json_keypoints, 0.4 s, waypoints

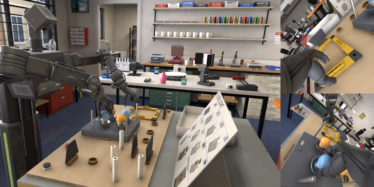R 466 -76 111, 0 -2 -100, 40 92 -2, 38, tips 12 14 104, 20 64 105, 5 64 105, -8 33 51, -17 34 47. L 498 255 58, 0 0 -100, -100 2 0, 50, tips 12 -8 104, 20 -70 105, 5 -70 105, -8 -34 56, -18 -32 50. Base. Camera 859 -965 476, -23 94 -26, 97 25 3
{"right": {"points": [467.0, -73.6, 230.9, 454.9, -102.1, 111.5, 477.9, -49.3, 110.4], "thumb": [12.3, 13.9, 104.4], "index": [20.1, 64.2, 105.4], "middle": [5.3, 64.1, 105.1], "ring": [-7.8, 33.4, 51.4], "little": [-17.4, 33.6, 46.6]}, "left": {"points": [498.1, 254.6, 178.1, 463.3, 255.1, 58.1, 533.0, 254.1, 58.1], "thumb": [12.4, -8.1, 104.4], "index": [20.2, -70.4, 105.3], "middle": [5.4, -70.4, 105.2], "ring": [-8.1, -33.7, 55.6], "little": [-17.9, -32.5, 49.9]}, "base": [0.0, 0.0, 0.000]}

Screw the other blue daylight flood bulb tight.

{"right": {"points": [465.8, -75.1, 231.3, 445.3, -82.0, 111.3, 485.7, -68.3, 111.2], "thumb": [14.1, 26.8, 101.7], "index": [19.0, 56.2, 104.4], "middle": [5.1, 55.9, 103.2], "ring": [-7.8, 33.3, 48.7], "little": [-17.6, 33.4, 43.9]}, "left": {"points": [498.4, 254.3, 177.9, 463.7, 254.8, 57.9, 533.2, 253.8, 57.9], "thumb": [12.5, -7.9, 104.6], "index": [20.2, -70.3, 105.3], "middle": [5.4, -70.2, 105.2], "ring": [-8.4, -34.0, 54.8], "little": [-17.7, -32.5, 50.0]}, "base": [0.1, 0.0, 0.000]}
